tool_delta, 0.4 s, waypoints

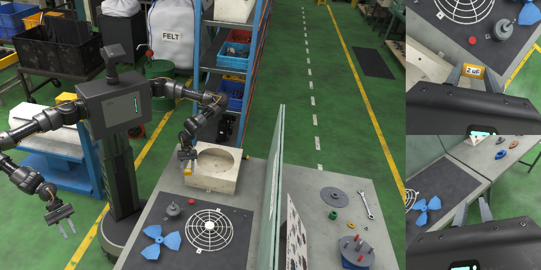R -527 1125 768, 55 57 -61, -74 0 -67, 26. L -39 1201 1261, 5 91 -40, -98 -2 -17, 47. Base. Camera 1363, 2 60 80, 100 -4 0

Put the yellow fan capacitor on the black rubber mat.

R500500500 L511576572473513550490 B500500500
